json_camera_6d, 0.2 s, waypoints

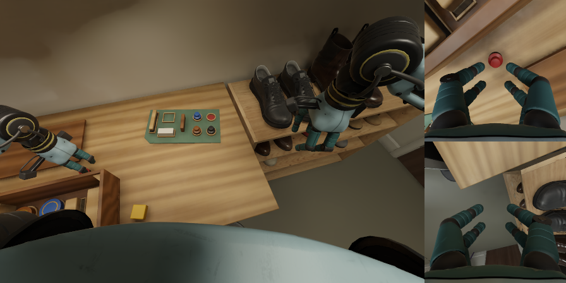R 234 -10 417, 0 50 86, 8 -86 50, 38, tips 18 -27 131, 19 27 131, -19 27 131, -19 -26 131. L -426 71 539, 0 50 87, -95 -27 16, 34, tips 19 25 131, 19 -25 131, -19 -25 131, -19 25 131. Base. Camera 1353, 0 -50 -87
{"right": {"position": [0.234, -0.010, 0.417], "rotation": [-0.997, -0.067, 0.044, 0.080, -0.862, 0.500], "gripper": 0.038, "thumb": [0.018, -0.027, 0.131], "index": [0.019, 0.027, 0.131], "middle": [-0.019, 0.027, 0.131], "ring": [-0.019, -0.026, 0.131]}, "left": {"position": [-0.426, 0.071, 0.539], "rotation": [-0.317, 0.821, -0.474, -0.948, -0.274, 0.158], "gripper": 0.034, "thumb": [0.019, 0.025, 0.131], "index": [0.019, -0.025, 0.131], "middle": [-0.019, -0.025, 0.131], "ring": [-0.019, 0.025, 0.131]}, "base": [0.000, 0.000, 0.000]}

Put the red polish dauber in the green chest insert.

{"right": {"position": [0.234, -0.010, 0.417], "rotation": [-0.997, -0.067, 0.043, 0.080, -0.862, 0.500], "gripper": 0.038, "thumb": [0.018, -0.028, 0.131], "index": [0.019, 0.027, 0.131], "middle": [-0.019, 0.027, 0.131], "ring": [-0.019, -0.027, 0.131]}, "left": {"position": [-0.426, 0.075, 0.545], "rotation": [-0.317, 0.822, -0.474, -0.949, -0.274, 0.158], "gripper": 0.034, "thumb": [0.019, 0.025, 0.131], "index": [0.019, -0.025, 0.131], "middle": [-0.019, -0.026, 0.131], "ring": [-0.019, 0.026, 0.131]}, "base": [0.000, 0.000, 0.000]}
